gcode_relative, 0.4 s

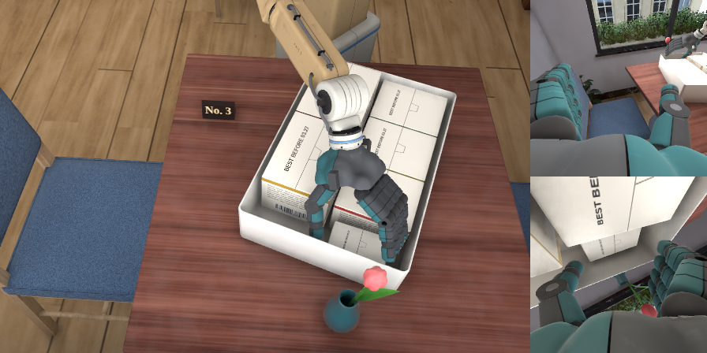R 650 -628 129, 55 -27 -79, 81 42 41, 134, tips 0 -82 180, 43 77 184, 14 77 184, -14 77 184, -43 77 184. L 686 200 285, 55 -83 -10, -83 -55 -8, 156, tips 0 97 180, 43 -93 183, 14 -93 183, -14 -93 183, -43 -93 183. Camera 843 -1042 952, -41 38 -83, 66 75 1

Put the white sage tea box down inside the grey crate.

T1 G91 G1 X-1.3 Y0.5 Z68.4 A0.0 B0.0 C0.0 S134.3
